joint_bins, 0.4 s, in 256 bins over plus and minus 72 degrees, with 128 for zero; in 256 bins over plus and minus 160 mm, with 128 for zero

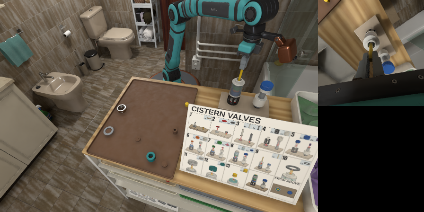R joints -18 12 67 0 101 -21, 727 217 255, 0 0 -100, -64 77 0, 9. Base. Camera 1304 -191 737, -67 2 -74, 15 98 -11

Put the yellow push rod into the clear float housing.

128 127 130 128 126 128 1 128 128 128
